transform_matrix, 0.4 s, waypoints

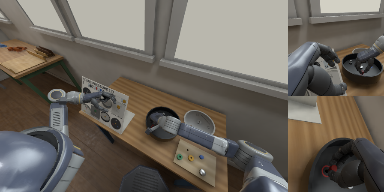R 410 20 941, 0 0 -100, 82 58 0, 9, tips 15 36 124, 24 59 125, 6 60 125, -10 42 56, -22 42 51. L 377 276 1120, -10 -72 -68, -80 46 -38, 45, tips 15 -17 124, 24 -77 125, 6 -77 125, -10 -40 66, -22 -39 60. Base. Camera 110 19 1557, 65 15 -74, 23 -97 0
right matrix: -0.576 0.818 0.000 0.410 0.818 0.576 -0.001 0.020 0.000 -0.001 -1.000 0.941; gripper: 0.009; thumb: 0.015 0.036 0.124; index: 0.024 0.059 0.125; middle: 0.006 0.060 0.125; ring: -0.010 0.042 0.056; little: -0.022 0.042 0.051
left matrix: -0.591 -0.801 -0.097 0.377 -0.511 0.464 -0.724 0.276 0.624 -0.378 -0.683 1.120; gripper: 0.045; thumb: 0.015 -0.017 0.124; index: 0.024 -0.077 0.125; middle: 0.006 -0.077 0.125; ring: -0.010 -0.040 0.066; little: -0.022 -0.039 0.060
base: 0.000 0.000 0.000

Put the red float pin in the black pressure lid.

right matrix: -0.577 0.817 0.004 0.410 0.817 0.577 -0.008 0.020 -0.009 -0.001 -1.000 0.933; gripper: 0.000; thumb: 0.016 0.045 0.121; index: 0.023 0.054 0.123; middle: 0.006 0.055 0.123; ring: -0.011 0.042 0.056
left matrix: -0.585 -0.806 -0.090 0.377 -0.518 0.457 -0.723 0.275 0.624 -0.377 -0.685 1.120; thumb: 0.015 -0.016 0.124; index: 0.023 -0.077 0.125; ring: -0.010 -0.040 0.067; little: -0.021 -0.039 0.060
